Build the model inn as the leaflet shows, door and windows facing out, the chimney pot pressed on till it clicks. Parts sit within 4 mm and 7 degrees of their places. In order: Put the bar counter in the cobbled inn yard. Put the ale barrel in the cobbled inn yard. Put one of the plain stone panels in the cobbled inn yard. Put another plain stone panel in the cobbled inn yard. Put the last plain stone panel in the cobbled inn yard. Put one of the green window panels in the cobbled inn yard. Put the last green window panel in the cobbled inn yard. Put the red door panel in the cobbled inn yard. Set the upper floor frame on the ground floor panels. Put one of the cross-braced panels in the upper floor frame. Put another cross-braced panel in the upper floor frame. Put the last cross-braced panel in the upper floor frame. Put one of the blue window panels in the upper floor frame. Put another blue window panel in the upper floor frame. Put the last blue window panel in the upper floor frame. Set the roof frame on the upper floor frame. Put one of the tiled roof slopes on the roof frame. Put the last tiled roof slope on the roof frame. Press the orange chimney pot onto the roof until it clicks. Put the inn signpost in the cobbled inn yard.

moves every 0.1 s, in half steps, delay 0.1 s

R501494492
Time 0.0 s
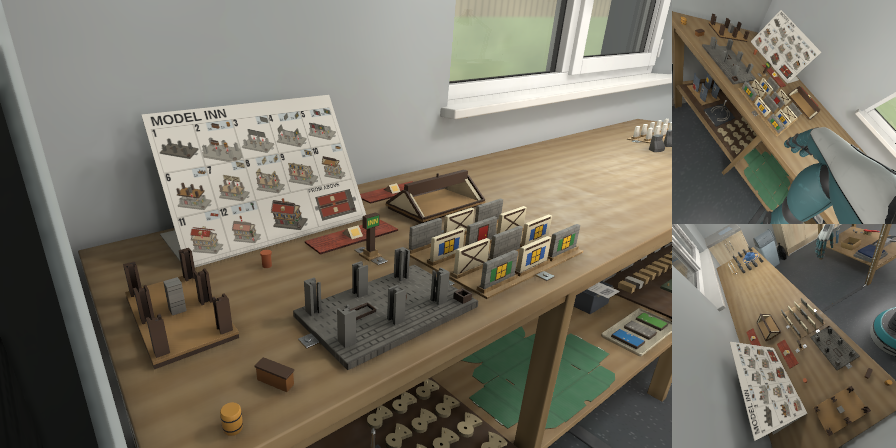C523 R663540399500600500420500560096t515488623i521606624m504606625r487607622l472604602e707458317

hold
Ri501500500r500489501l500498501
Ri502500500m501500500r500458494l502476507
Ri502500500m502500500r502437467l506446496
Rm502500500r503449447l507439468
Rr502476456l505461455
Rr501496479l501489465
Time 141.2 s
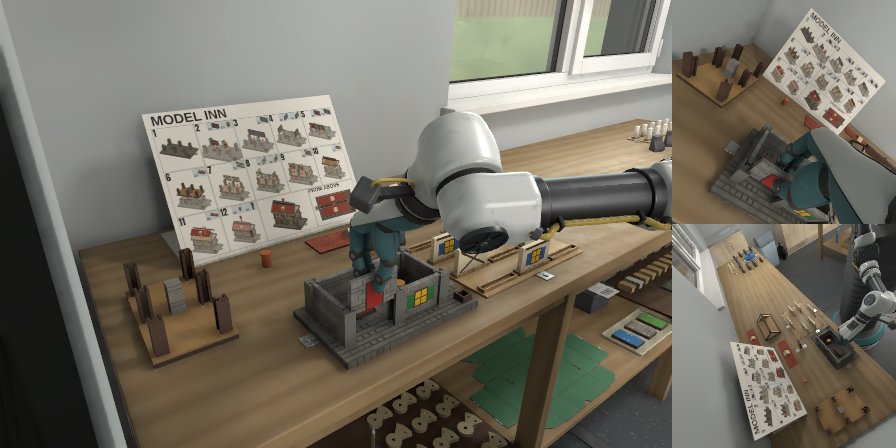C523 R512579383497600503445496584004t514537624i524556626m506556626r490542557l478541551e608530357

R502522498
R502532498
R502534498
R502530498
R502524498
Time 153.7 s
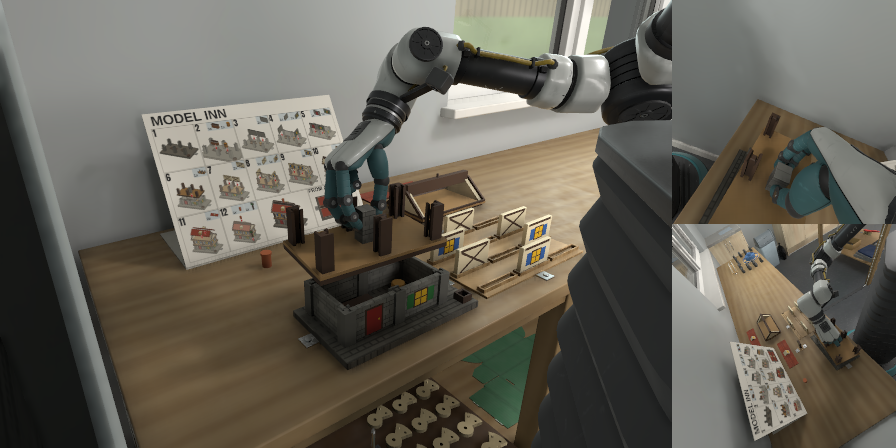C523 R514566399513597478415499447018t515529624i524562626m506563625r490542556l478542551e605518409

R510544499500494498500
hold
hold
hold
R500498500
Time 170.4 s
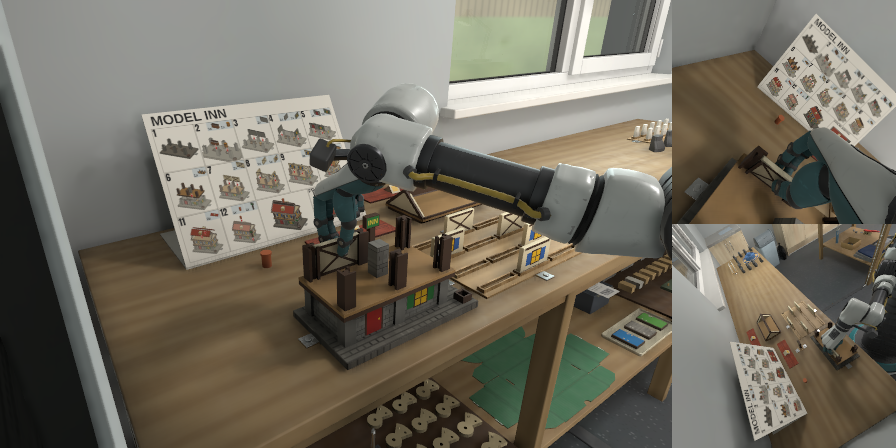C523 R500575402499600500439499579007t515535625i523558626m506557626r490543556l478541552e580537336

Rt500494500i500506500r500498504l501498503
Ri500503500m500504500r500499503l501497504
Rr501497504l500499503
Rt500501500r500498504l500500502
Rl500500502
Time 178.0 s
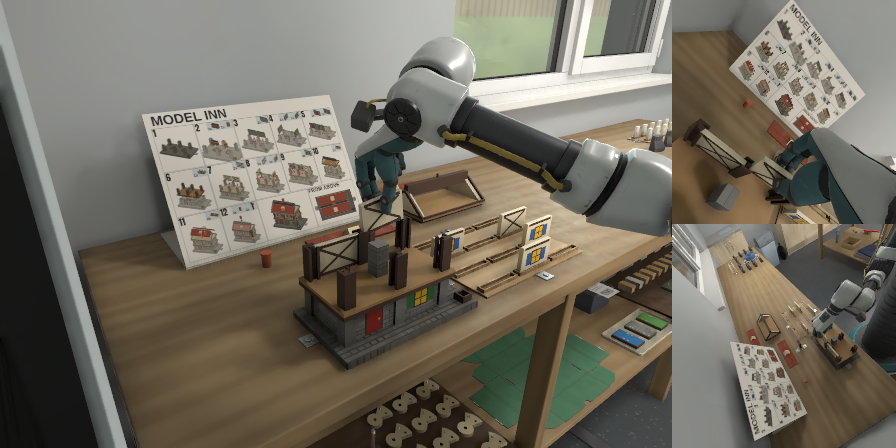C523 R517563413508599507443499582004t515539625i524558625m506557626r490542557l478542551e589538344

R508504501491500513500
R508506501493500510500
hold
R502500498500500502500
R500496498
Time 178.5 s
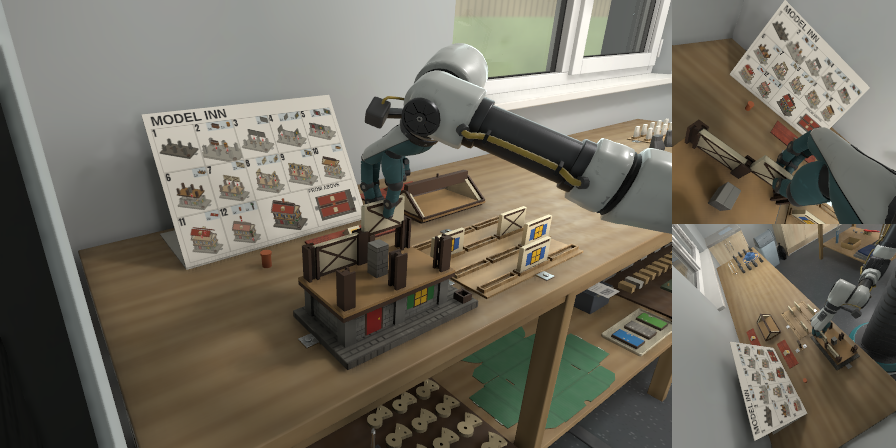C523 R519565413502600502443499582004t515539625i524558625m506557626r490542557l478542551e594539347

R500496498
hold
R500502498
R500514498
R500526498
R500532498
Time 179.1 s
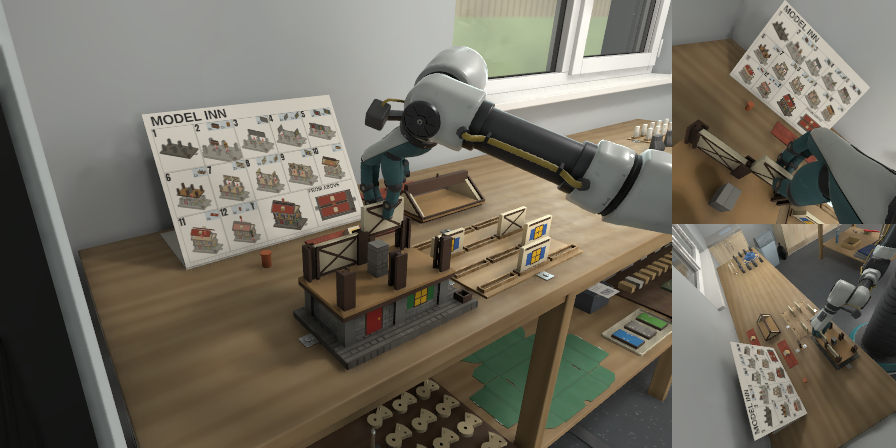C523 R518568413502600502443499582004t515539625i524558625m506557626r490542557l478542551e594539346

R500532498
R500528498
R500522498
R500516496
R500508496
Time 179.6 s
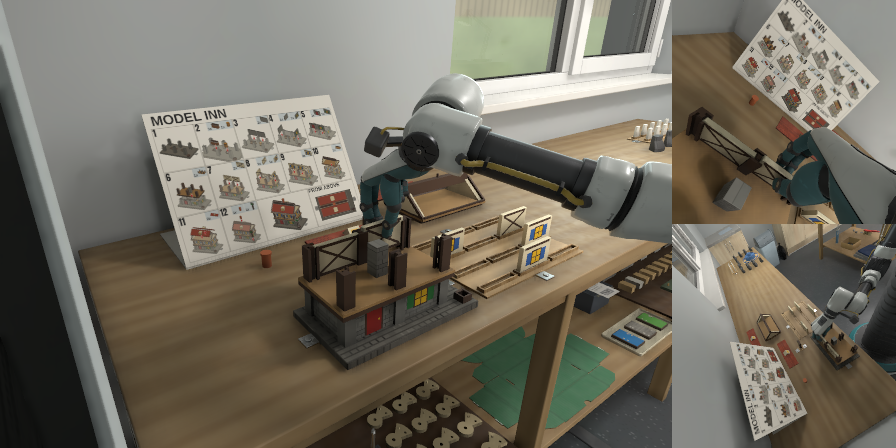C523 R518574414502600502443499582004t515539625i524558625m506557626r490542557l478542551e595540345

R500502498
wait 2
Rt500508498m500496499r500501500
Rt500503500i500499500m500499500
R500496498t500499500i500501500m500501500r500499500
Rt500497500i500503500m500503500r500499500
Rt500495499i500505499m500505499
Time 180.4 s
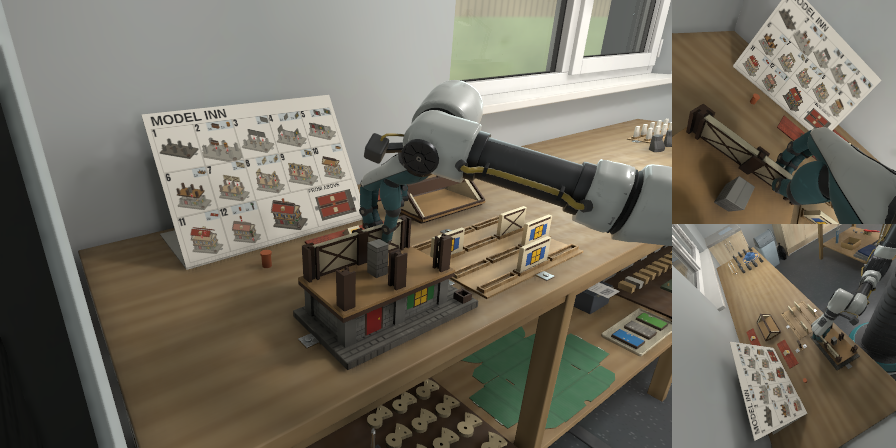C523 R518575413502600502443499582006t515537626i524559626m506558626r490541557l478542551e595540345

Rt500490499i500508500m500508500r500499504l501498502
Rt500493499i500504500m500504500l501497503
Rt500496500r500501505l500498505
Ri500499500r500500505
Rt500501500i500499500r500500504l500500503
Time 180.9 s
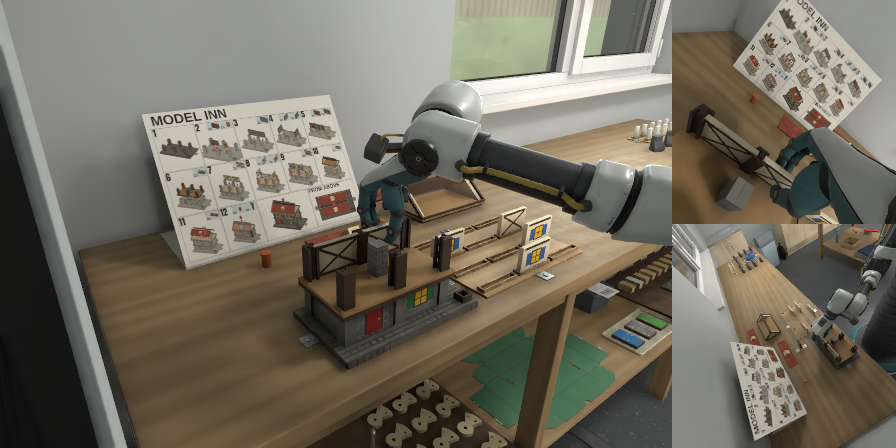C523 R518575414502600502443499582021t515529625i524565625m506564626r490541562l478539555e595540345

Rr500499503
Rr500500502l501500502
R502494498
R502478498l500500502
R502456498
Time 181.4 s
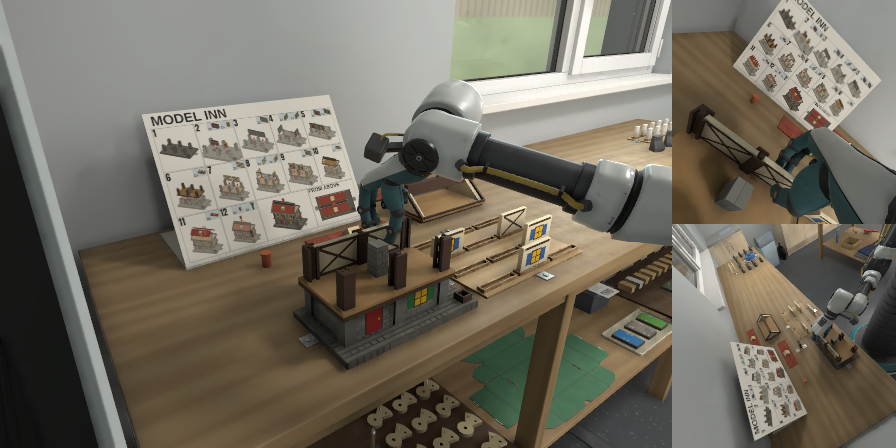C523 R518573414502600502443499582019t515530625i524564625m506564626r490540566l479539559e595540345

R504428502500498500500l500500501
R508416507
R517430519500496500500
R526458528500494500500
R530486532498492500500
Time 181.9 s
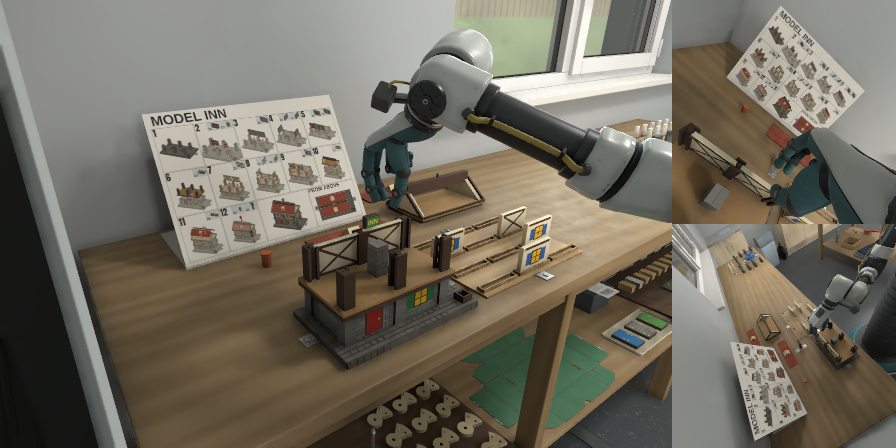C523 R521559417501600502440499580019t515530625i524564625m506564626r490540566l478539560e596537352

R528504532498494500500
R533528538500492500500
R539550547500490502500
R545568549500490502500
R541572547500492502500
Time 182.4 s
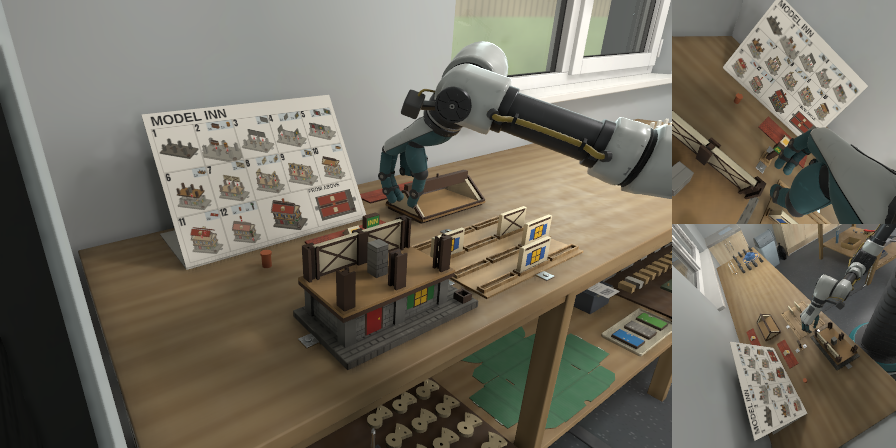C523 R530568428501600501435500576019t515530625i524564625m506564626r490540566l478539560e608535361

R534564536500494500500
R520544523500496500500
R509522509
R504506502
hold
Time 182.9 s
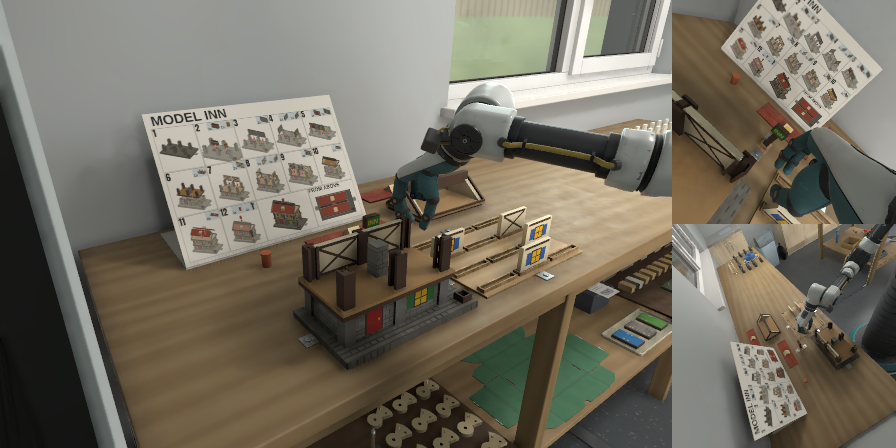C523 R535579434501600501432500574019t515530625i524564625m506564626r490540566l478539560e611534363

hold
hold
B499499495
B497495481
B494491462
B492488450
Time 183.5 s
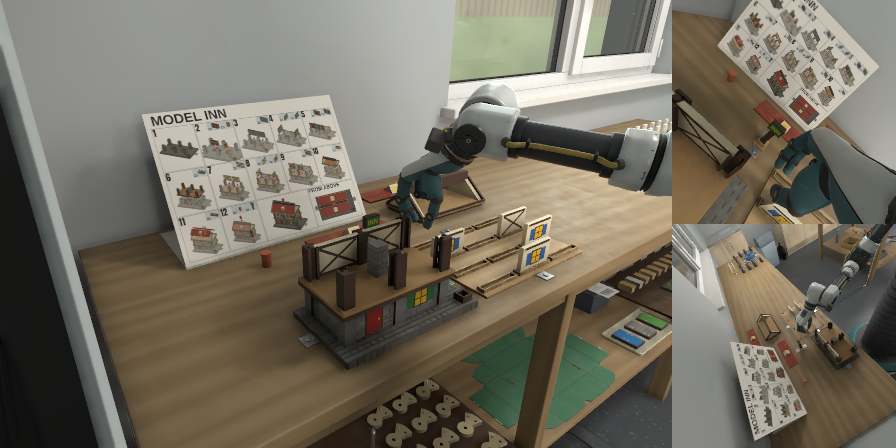C523 R545578438501600501436500577019t515530625i524564625m506564626r490540566l478539560e618534363

B492488448
B493489456
B496494474
hold
hold
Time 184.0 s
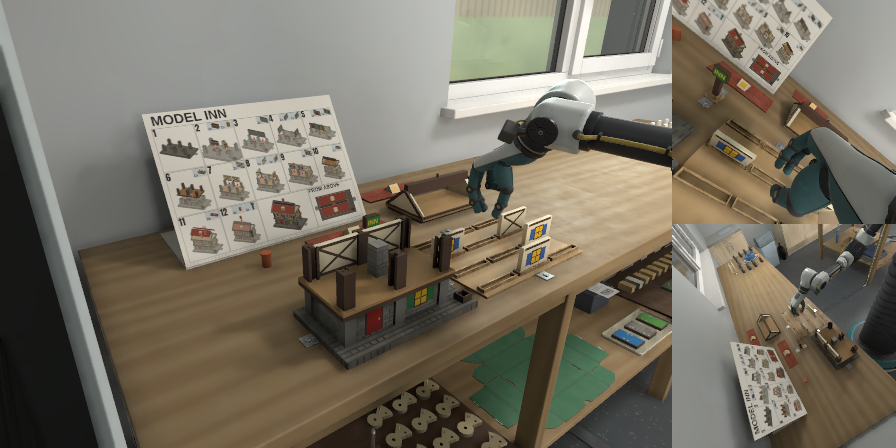C523 R572578446500600501447500585019t515530625i524564625m506564626r490540566l478539560e633534362

hold
hold
hold
hold
hold
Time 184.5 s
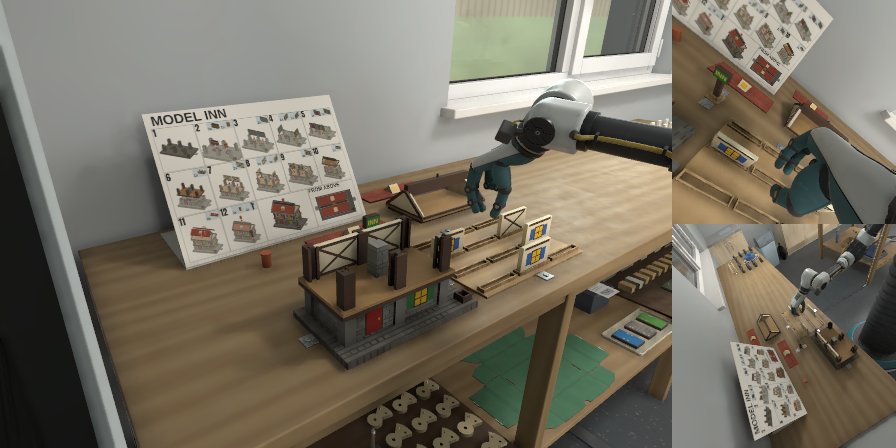C523 R570579446501600501447500584019t515530625i524564625m506564626r490540566l478539560e633534362

hold
hold
R515494513
R536490533500498500500
R560488556
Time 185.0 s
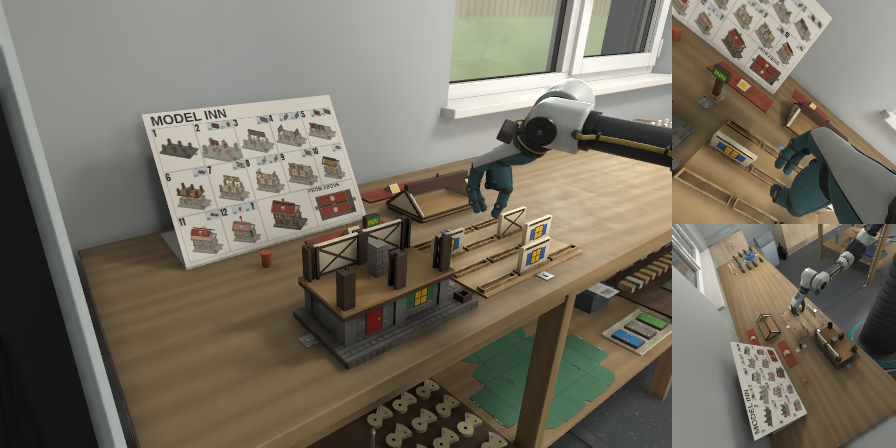C523 R573578449501600501446500584019t515530625i524564625m506564626r490540566l478539560e635532365

R569490567500498502500
R562490560500498502500
R547494545
R538502535500498500500
R534514530
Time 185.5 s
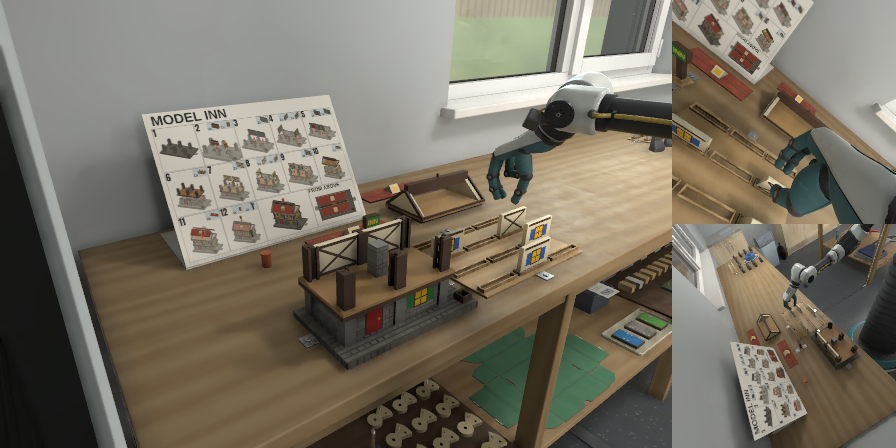C523 R586577462500600500445500583019t515530625i524564625m506564626r490540566l478539560e641525373

R528534524
R519554515
R508558507
R502548500
R498526496
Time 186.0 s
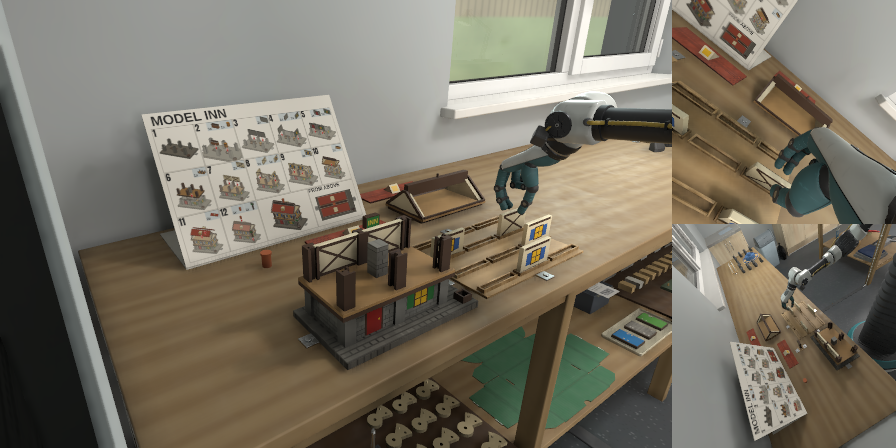C523 R591588467500600500444500583019t515530625i524564625m506564626r490540566l478539560e635524374

hold
hold
hold
Rt500505500i500496500m500494500
hold
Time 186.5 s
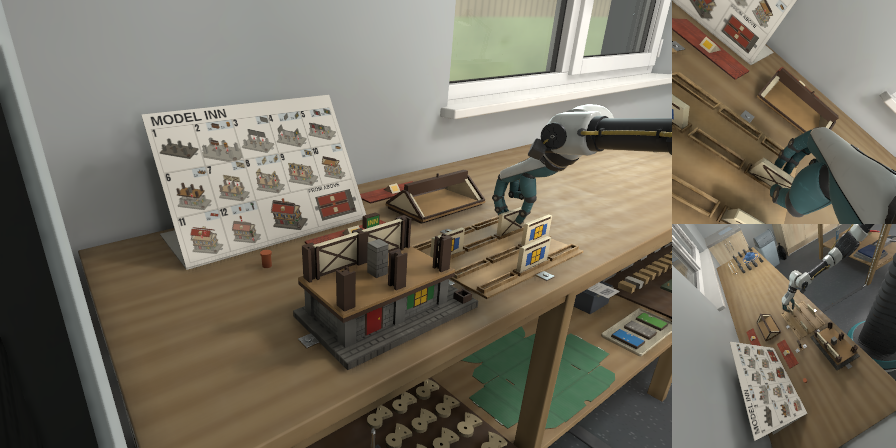C523 R591591467500600500444500583015t515532625i524562625m506561626r490540566l478539560e634525374

Rt500505500i500495500m500494500
Rt500505500i500495500m500494499
Rt500505500i500495500m500494500
Rt500505500i500495500m500497500
Rt500500499i500495500m500500499
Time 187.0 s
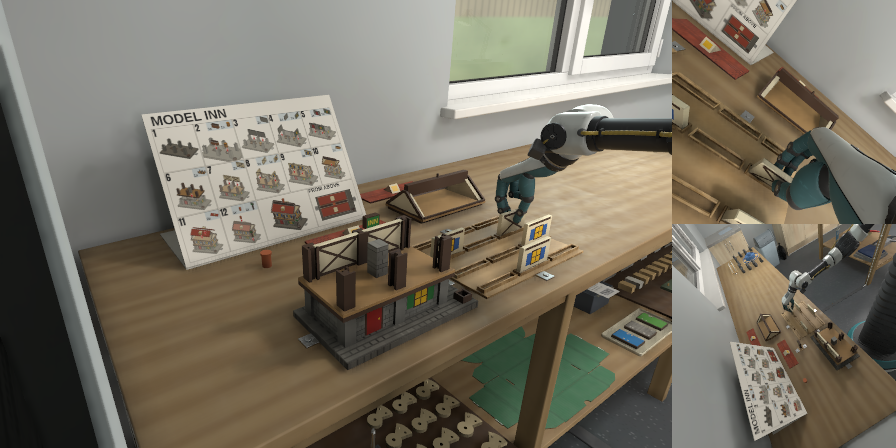C523 R591591467500600500444500583005t515536625i524556626m506556626r490540566l478539560e634525374

Rt501506498i499498499m500497498
Rt501511496i499497498m500495497r500500497l501500498
Ri499498498m500495498
R500484498t501510497r500500497l501500497
R500464498r500500497l501500497
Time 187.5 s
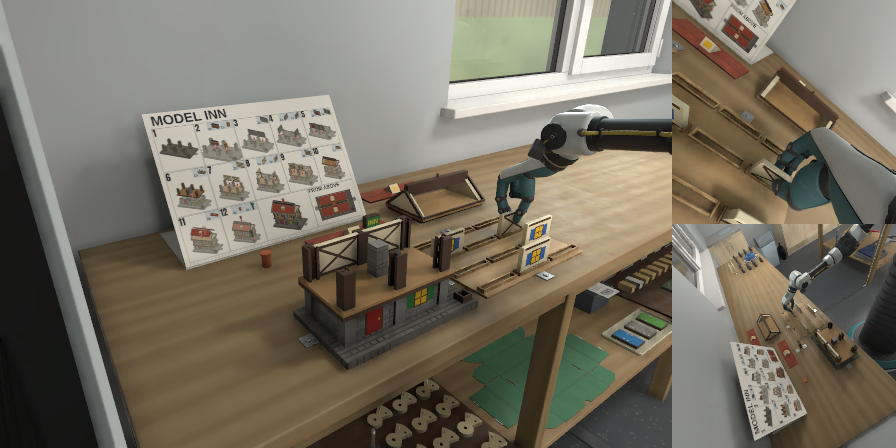C523 R591589467500600500445500583004t515537624i524556625m506556625r490540563l479539557e634525374

R493436491500496500500i499496499r500500497
R479414479500490500500
R461412461502480500500r500500497l500500498
R440428444502470498500
R423450430502462498500
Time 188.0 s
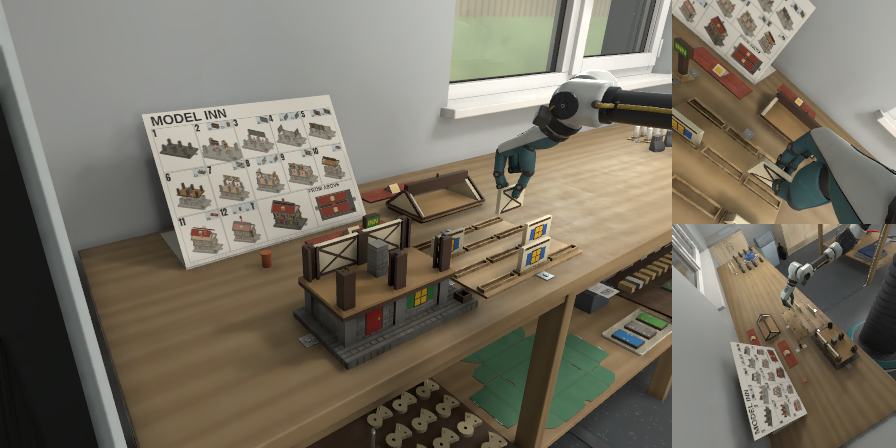C523 R582572459501600502432499574004t515537624i524556625m506556625r490540559l479539554e643524374

R413462426502460498500r500501498l500501499
R411468424502458498500
R411470424502458498500
R413470424502458498500r499501499l500501499
R413470424502458500500
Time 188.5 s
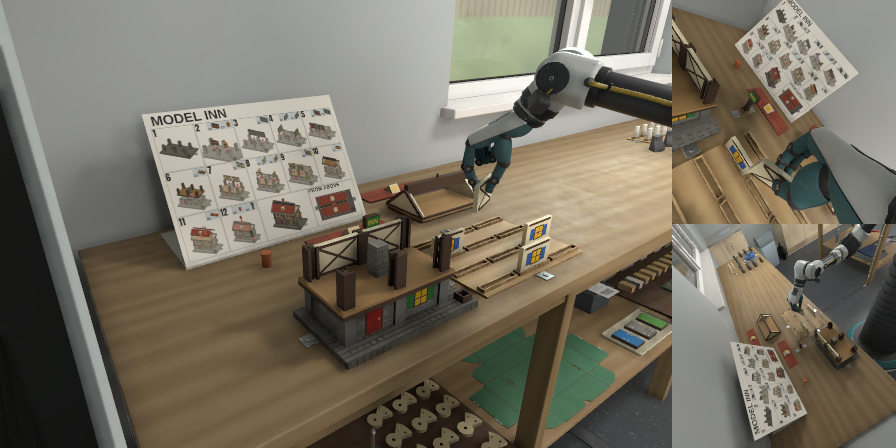C523 R563566442502600504413500549004t515537624i524556625m506556625r490541557l479540552e634529369

R413468424502458500500
R413470424502458500500
R413470424502458498500
R413470424502458500500
R413470424502460500500
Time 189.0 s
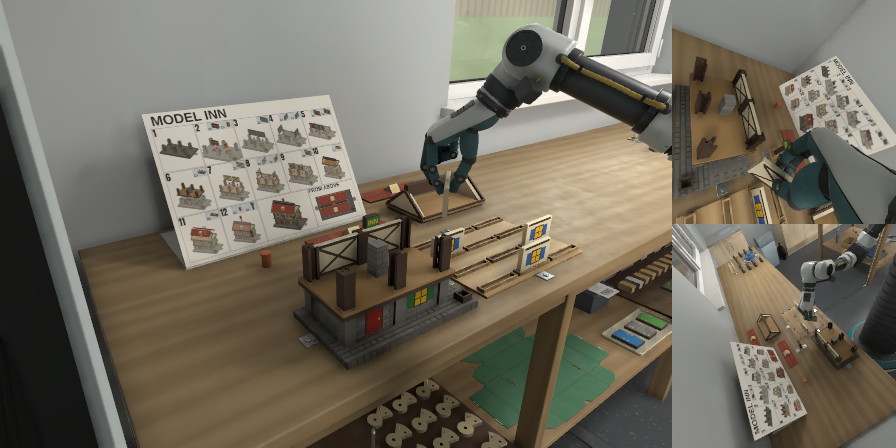C523 R541559424500600507401499515004t515537624i524556625m506556625r490542557l478541552e617532363

R413470422502460500500
R415470422504460500500
R415468422504458500500
R415468424502458500500
R413468424502458500500
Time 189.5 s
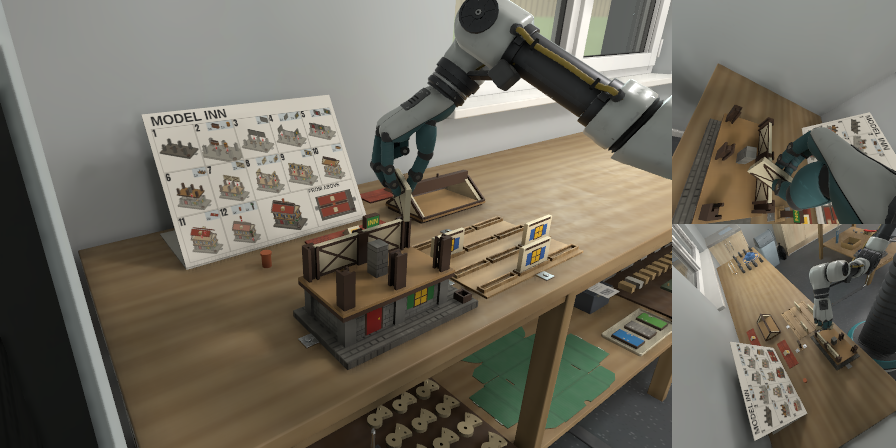C523 R518552403497600509403499476004t515537624i524556625m506556625r490542557l478541552e595530354

R415472424502458500500
R415474424504458502500
R423490428504462502500
R434520439502470500500
R457544457502480500500
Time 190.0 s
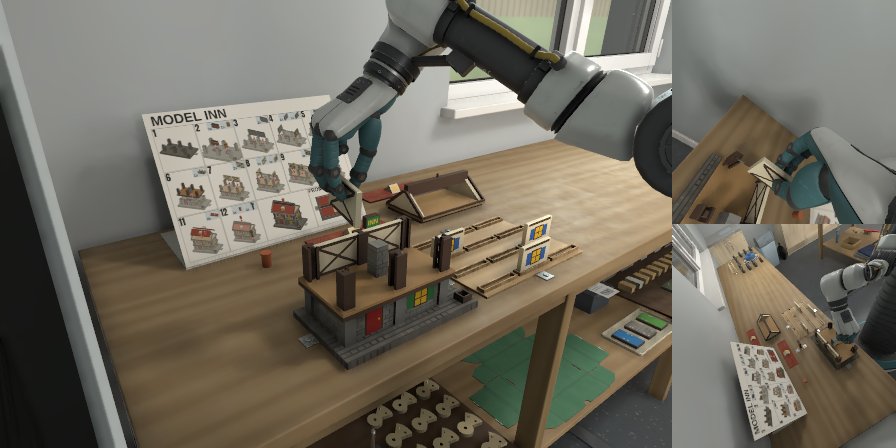C523 R499551387494599510415500447004t515537624i524556625m506556625r490542557l478541552e577522346

R477550478502488500500
R495538492
R500518496
hold
hold
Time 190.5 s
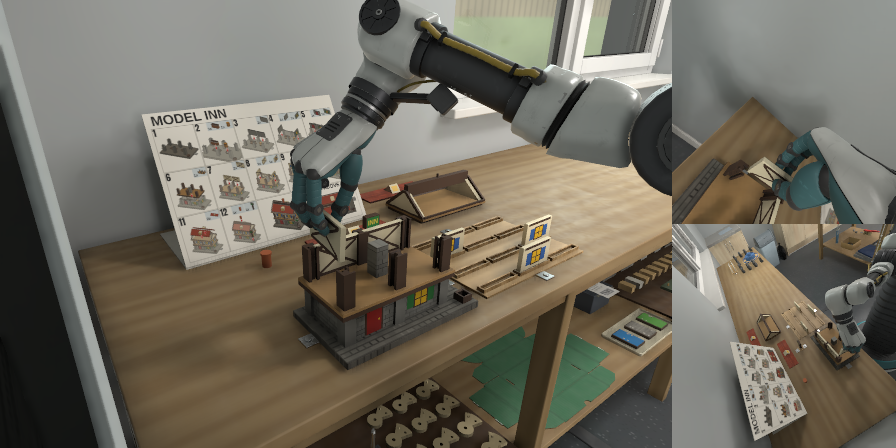C523 R497558385493599510417500444004t515537624i524556625m506556625r490542557l478541552e576522344

hold
R500498498500498502500
R500500498498496504500
R502502498498494504500
R502504496
R500512496500498502500
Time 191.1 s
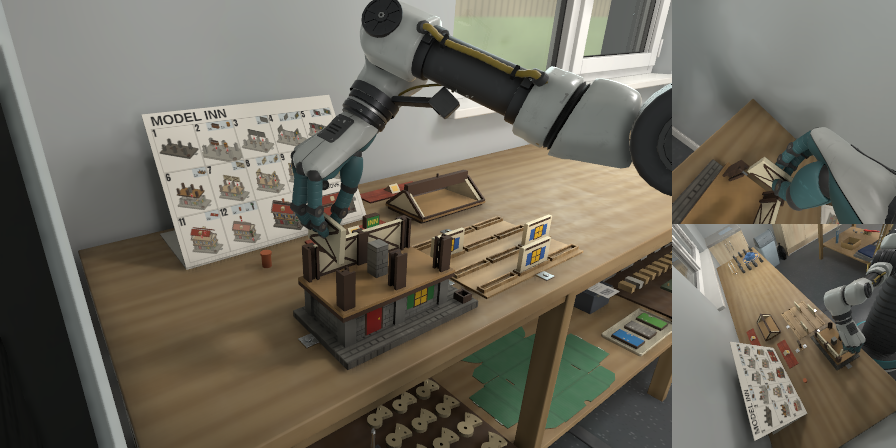C523 R497559385491599509419498442004t515537624i524556625m506556625r490542557l478541552e577522345

R500518496
R502512494498500500500
R502502494496500498500
R500500496490500493500r500501499
R496502502487500491500t500508497
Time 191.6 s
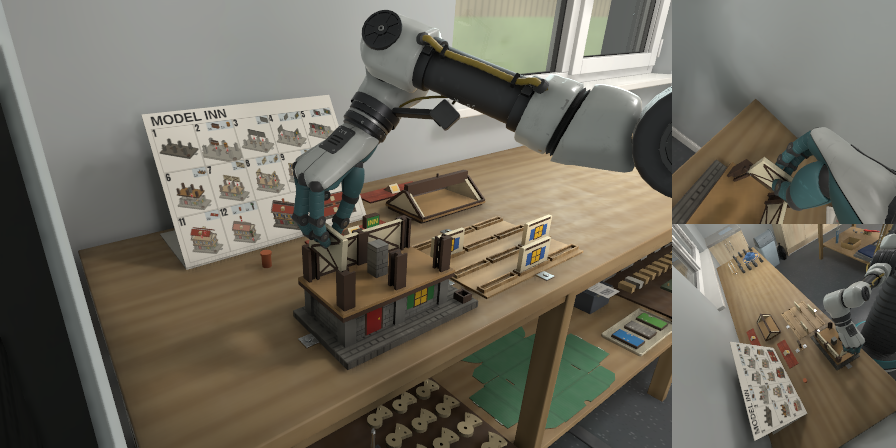C523 R497562385492600506419497442004t515537624i524556625m506556625r490542557l478541552e577522346

R496504504487500491500
R496506504490500493500
hold
hold
hold
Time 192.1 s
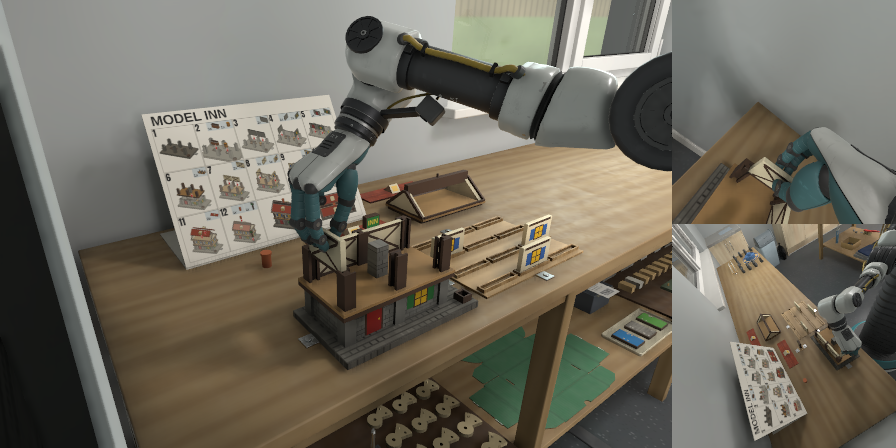C523 R497564386497600499419497442004t515537624i523556625m506555625r490542556l478541552e575518350

hold
hold
R500510498500498504500
R502522498
R504534498500498504500
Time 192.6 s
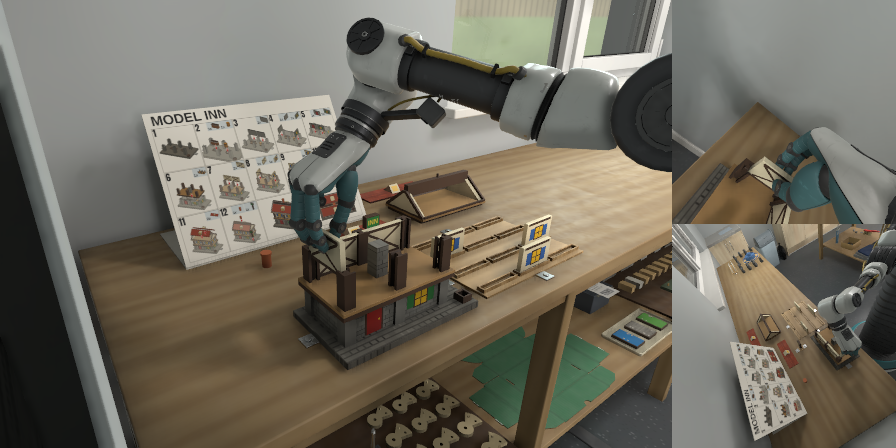C523 R497566386496600498419496441004t515537624i523556625m506555625r490542556l478541552e575518350

R502534496
R500532496
R500526496
R500518498
R500510498
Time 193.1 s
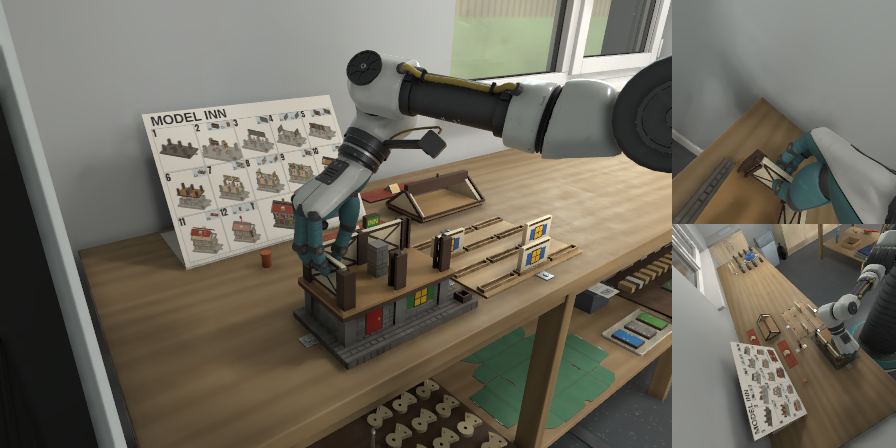C523 R497574385495600498420495441004t515537624i523556625m506555625r490542556l478541552e575518351

R500504498
hold
hold
Rt500506499i500497499m500497499
R502498496t500502500i500499500m500499500
Rt500499500i500501500m500501500
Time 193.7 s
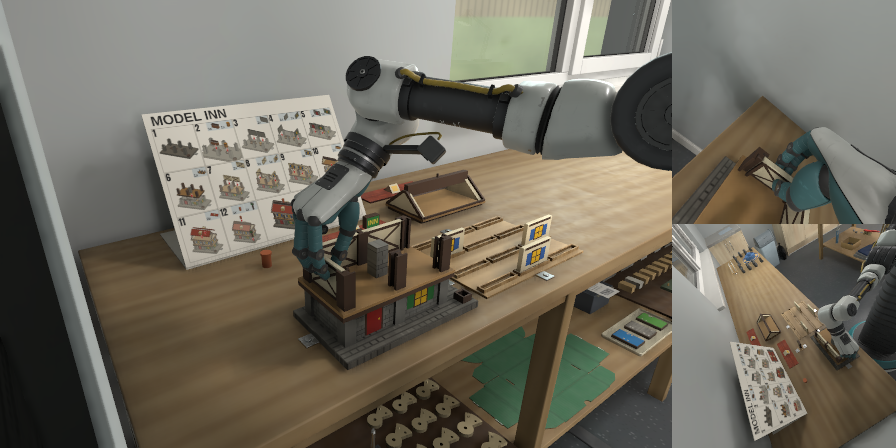C523 R497575386494600498420495441005t515536625i524556626m506556626r490542556l478541552e575518351

Rt500497500i500503500m500503500
R500498496t500495500i500505500m500505500
Rt500493500i500507500m500508500r500499502l501498502
Rt500496500m500506500r500498506l500498505
Ri500503500r500500505l500499505
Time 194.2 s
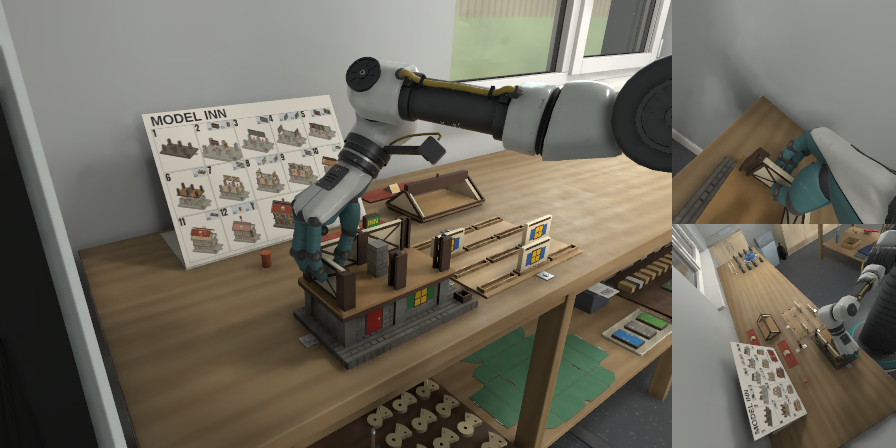C523 R497575385495600498420495441019t515530624i524563626m506563626r490541559l479539554e575518351

Rr500499503l500500503
Rr500500502l501500502
Rr500500502
Rr500500502l501500502
Rr500500502
Rr500500502
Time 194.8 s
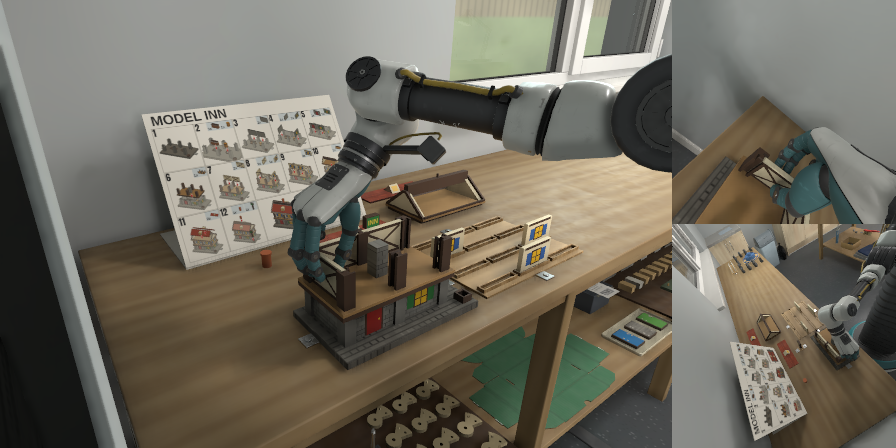C523 R497575385495600498420495441020t515529624i524564626m506564626r490541565l479539559e575518351

R500492498r500500502l500500501
R502476498
R504454498500502500500
R514430505500506500500
R527418514500512498500
R554436534500524498500
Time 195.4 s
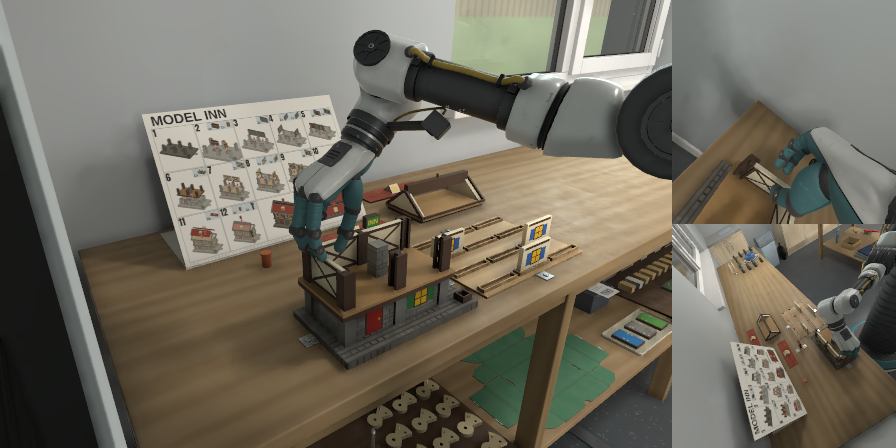C523 R500561388495600499416495446020t515529624i524564626m506564626r490541566l479539560e578521350

R579468550500534498500
R596496559500542498500
R598508561500544498500
R596512561498544498500
R596512561498544498500
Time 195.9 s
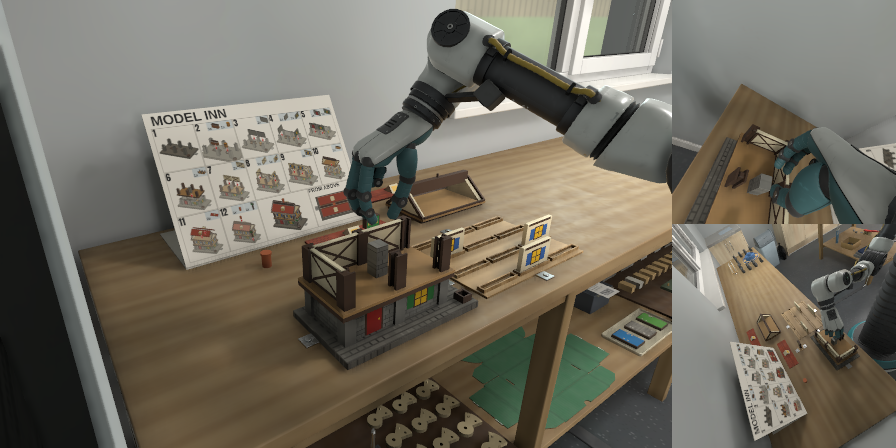C523 R521561402496600500403496475020t515529624i524564626m506564626r490541566l479539560e598532354

R596512561500544498500
R596514561500542498500
R596514561500542498500
R596512563500544498500
R596512561500544498500
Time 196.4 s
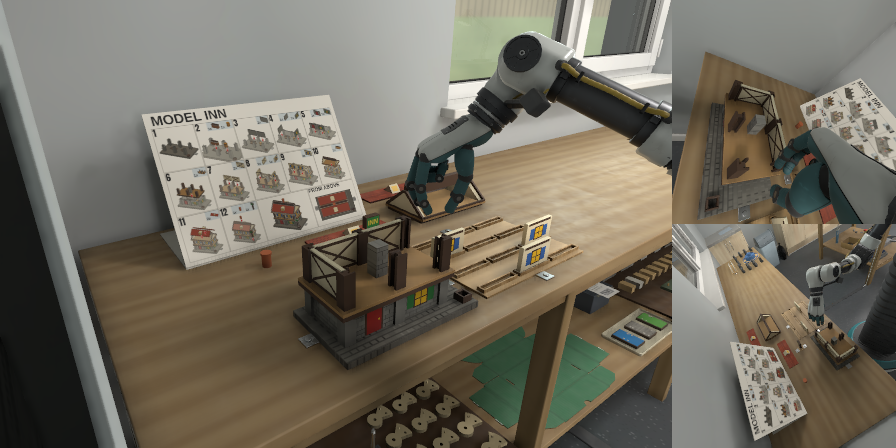C523 R547565419498600501401498516020t515529624i524564626m506564626r490541566l479539560e623535361

R596512561500544498500
R596512561500544498500
R596512561500544498500
R596512561500542498500
R596512563500544498500
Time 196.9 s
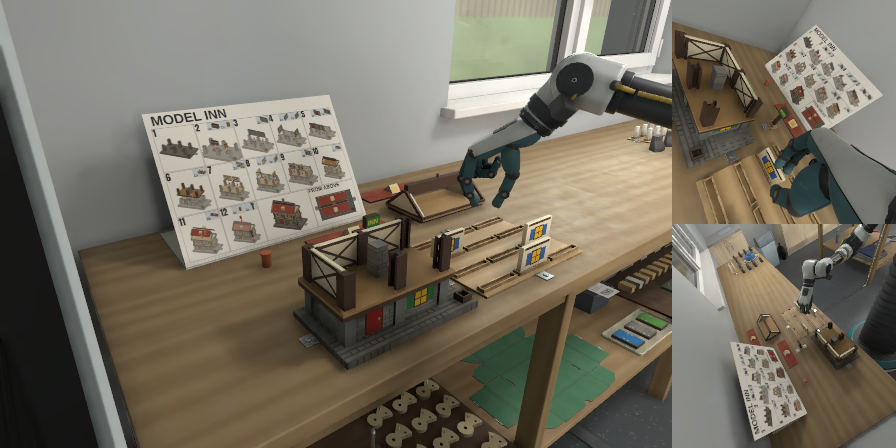C523 R571569435499600500414499550020t515529624i524564626m506564626r490541566l479539560e646529366

R596512563500544500500
R596514561500544500500
R594518561500542498500
R588524556498540498500
R569538545498532498500
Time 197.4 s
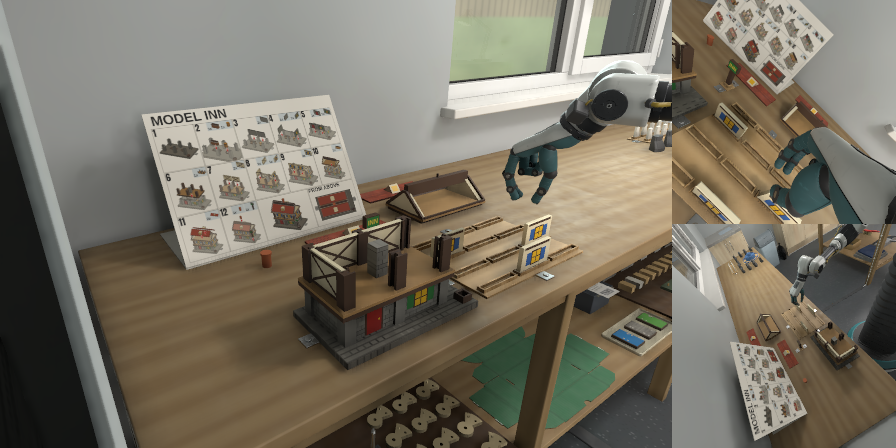C523 R592573449500600500435500576020t515529624i524564626m506564626r490541566l479539560e660520370

R550552532500524498500
R529560518502514498500
R514560507502508500500
R504552500
R498542498
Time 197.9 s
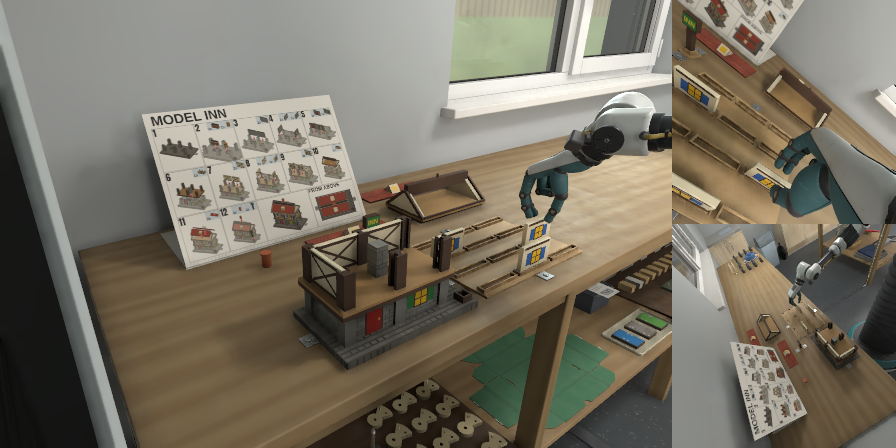C523 R599587454500600500445500583020t515529624i524564626m506564626r490541566l479539560e656525368

R498526498
hold
hold
hold
Rt500505500i500494500m500494500
hold
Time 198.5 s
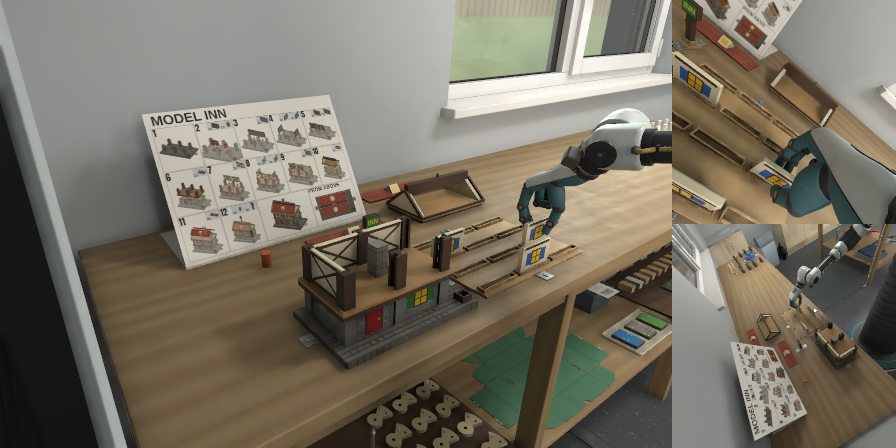C523 R599591454500600500445500583018t515530625i524563626m506563626r490541566l479539560e654526367

Rt500505500i500494500m500494500
Rt500505500i500494500m500494500
Rt500505500i500494500m500494500
Rt500503500i500493500m500494500
Rt501504498i499498498m500498498
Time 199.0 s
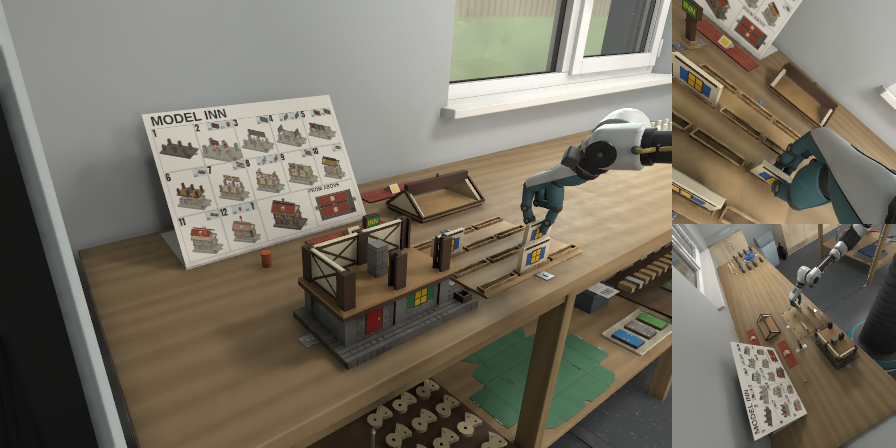C523 R599591454500600500444500583005t515535625i524555627m507555627r490541566l479539560e654526367

Rt501510496i499497497m499497497r500500497l500500498
R500486498t501511496i499498498l501500497
R498464498i499496499m499496498r500500497
R490434493500494498500t501509498i499495499m500495498r500500497l501501497
R477410482500484498500t501508498i499494498r500500497
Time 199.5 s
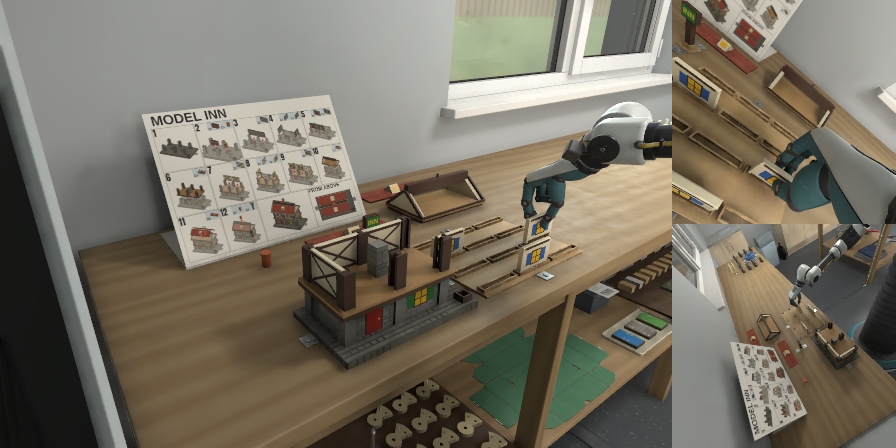C523 R599585454500600500444500583004t515537624i524556626m506556625r490541562l479539556e657524368

R458406469502472498500
R437422455502458498500r500500497l500500498
R422442446502448498500
R416452444502444498500
R414458442502442498500r500501498l500501498
